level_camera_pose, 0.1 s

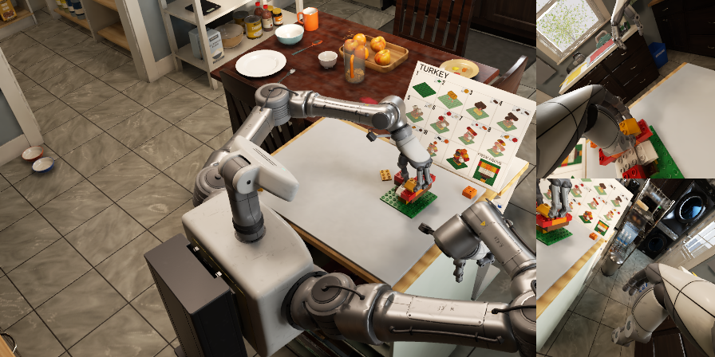R 374 1135 866, 0 100 0, 80 0 60, 74, tips 11 6 134, 25 96 135, 7 96 135, -11 43 71. L 301 1166 1214, 0 100 -1, -63 1 77, 26, tips 15 -30 134, 26 -72 135, 8 -72 135, -11 -46 60. Base. Camera 1291, -8 67 74, 99 11 0
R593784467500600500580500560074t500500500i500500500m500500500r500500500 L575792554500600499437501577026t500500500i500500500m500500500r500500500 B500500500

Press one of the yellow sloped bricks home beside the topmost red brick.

R593784467500600500580500560075m500499500 L575793554500600499436501577011t501472490i497515495m499514495
